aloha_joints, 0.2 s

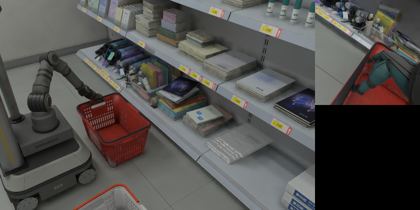R joints -55 51 -28 113 162 21 -111, 477 238 234, 1 29 -96, 100 0 2, 52, tips 15 -6 103, 13 80 106, 5 36 63. Torso joints 8. Base. Camera -176 -1413 1378, 48 67 -56, 81 -58 0
[-0.963, 0.888, -0.490, 1.979, 2.827, 0.370, -1.941, 0.65, 0.015, -0.006, 0.103, 0.013, 0.080, 0.106, 0.005, 0.036, 0.063, 0.008, 0.000, 0.000, 0.000]

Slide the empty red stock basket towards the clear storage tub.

[-1.084, 0.940, -0.538, 1.901, 2.840, 0.305, -1.826, 0.64, 0.016, -0.006, 0.103, 0.013, 0.079, 0.106, 0.005, 0.037, 0.062, 0.008, 0.000, 0.000, 0.000]
